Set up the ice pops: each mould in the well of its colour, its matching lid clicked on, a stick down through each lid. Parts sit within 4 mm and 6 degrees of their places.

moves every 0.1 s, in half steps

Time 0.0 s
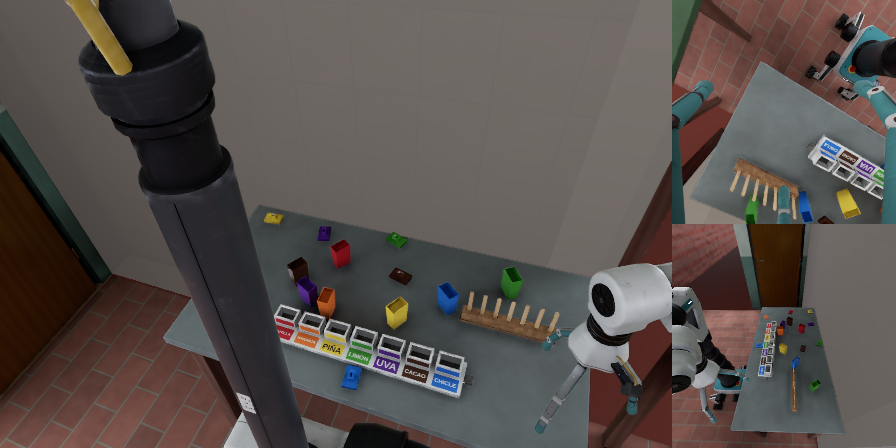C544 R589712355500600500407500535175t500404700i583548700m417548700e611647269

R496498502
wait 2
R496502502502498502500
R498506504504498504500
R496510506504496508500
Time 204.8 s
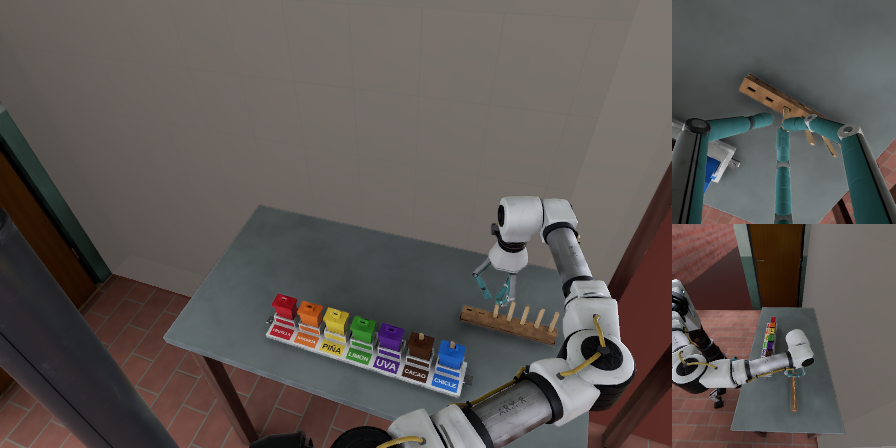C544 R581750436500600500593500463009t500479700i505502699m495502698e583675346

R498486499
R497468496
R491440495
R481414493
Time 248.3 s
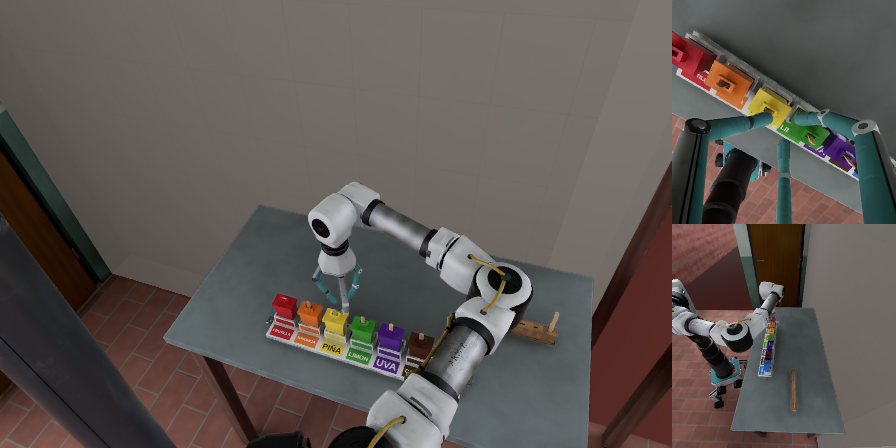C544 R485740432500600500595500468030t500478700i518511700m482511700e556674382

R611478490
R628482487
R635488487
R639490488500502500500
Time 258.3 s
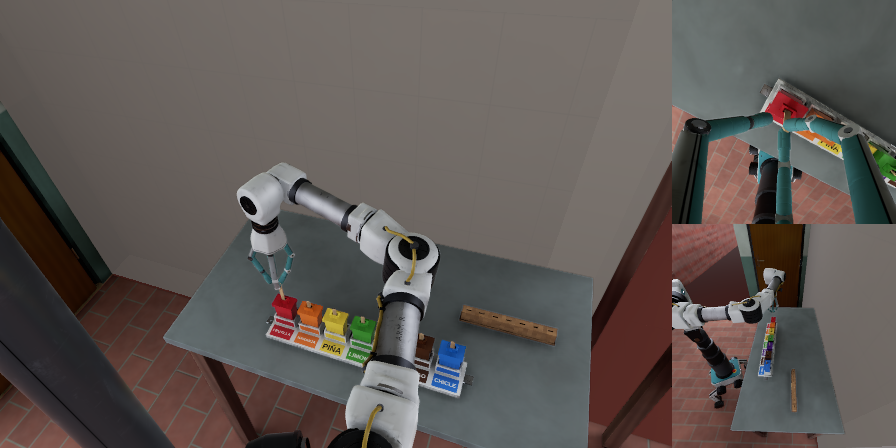C544 R442737447497600498593502463009t500478700i505503699m495503699e520673401

R498552499
R499534497
R499518497
hold
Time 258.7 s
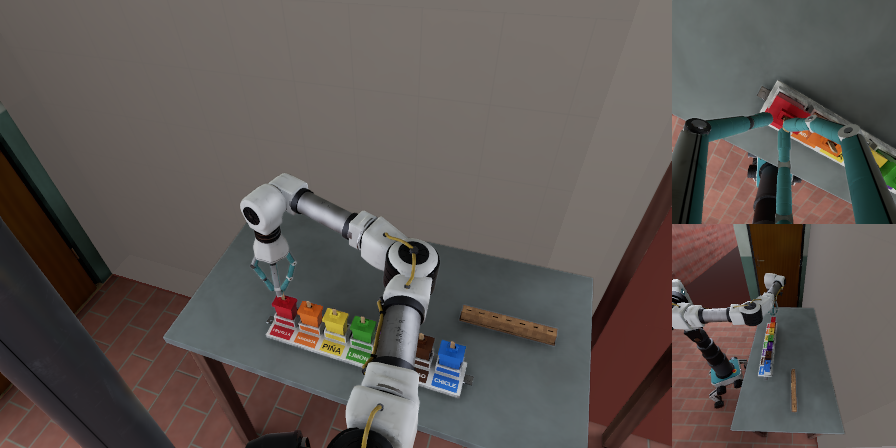C544 R442744447497600499593502463010t500478700i505503699m495503699e520676401

hold
hold
R496506498
R497510496
R497516496
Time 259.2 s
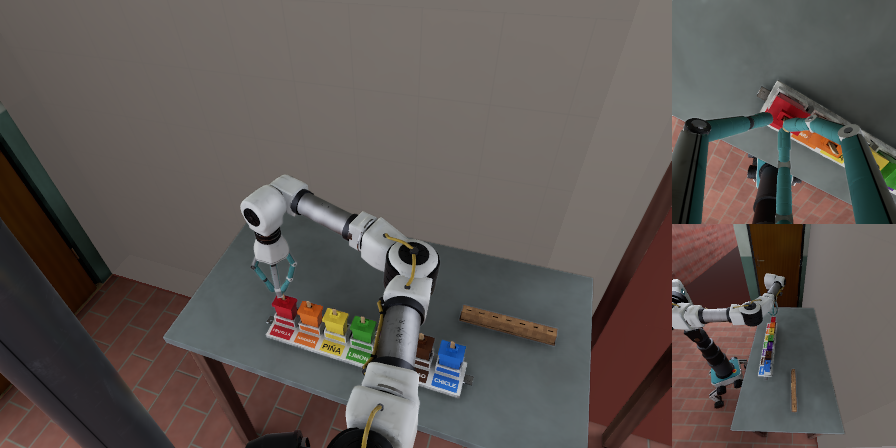C544 R442745447497600499593503463010t500478700i505503699m495503699e520676401

R499516497
R499514497
R498510499
R498508499
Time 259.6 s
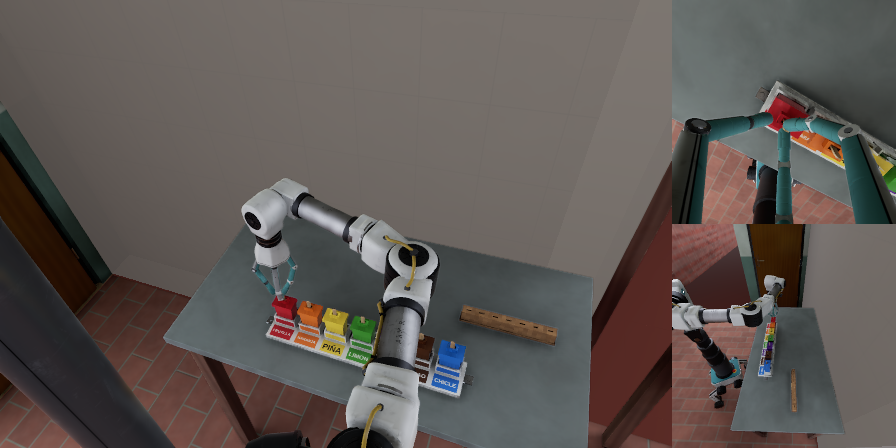C544 R442747447497600499593502463010t500478700i505503699m495503699e520677401

R498506499
hold
hold
Ri494500498m506500498
R499500497i500500501m500500501
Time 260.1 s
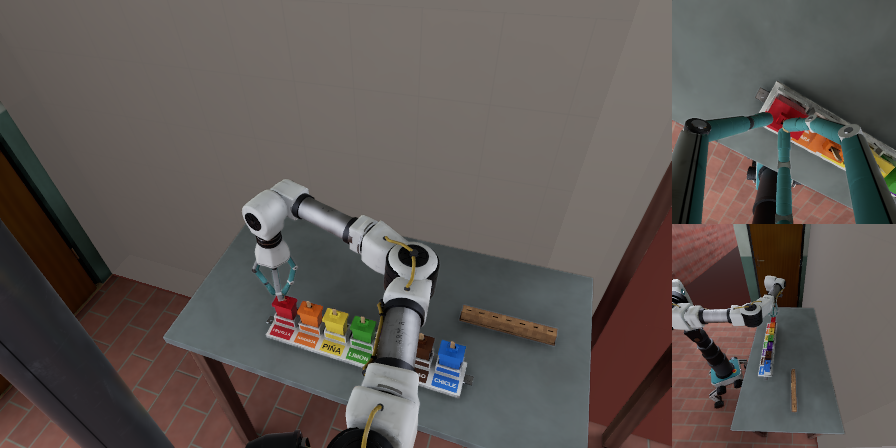C544 R442748447497600499593503463010t500478700i505503699m495503699e520678401

R497482496t500499500i501501500m499501500
R497460496t500498500i501501500m499501500
R495434497t500497500i501501499m499501499
R497422496t500497500i502501500m498501500
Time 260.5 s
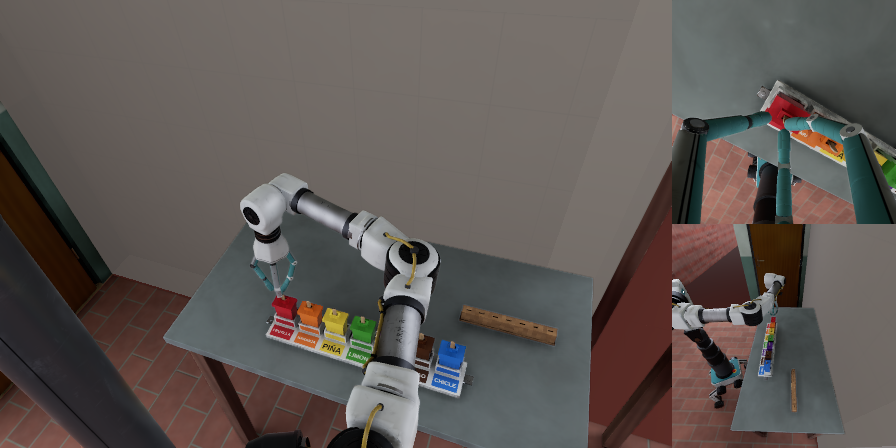C544 R442742447497600499593503463014t500476700i507504699m493504699e520676401

R497414496t500496500i510506500m491505500
R497408496t500498500i511506501m489506501
R496400498t500501499m492505500
R497402496t500504499i503502500m496502500
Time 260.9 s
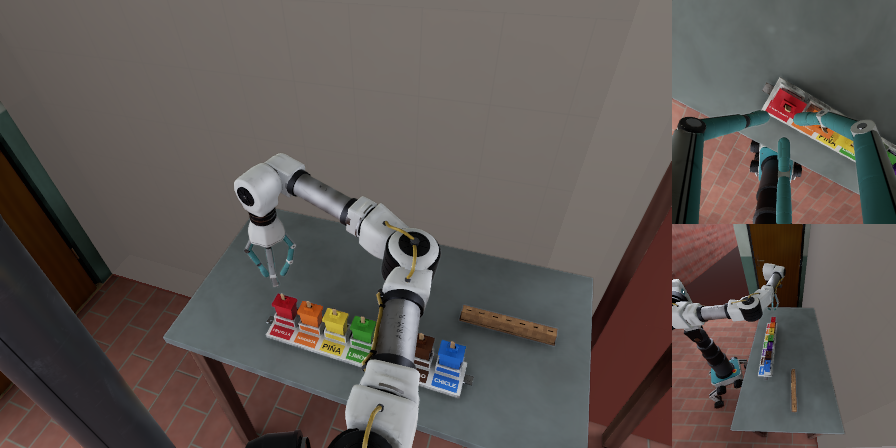C544 R442727447497600499593503463032t500474699i518510700m482510700e520669401

R497426496t500505500i501501500
hold
hold
R498496499
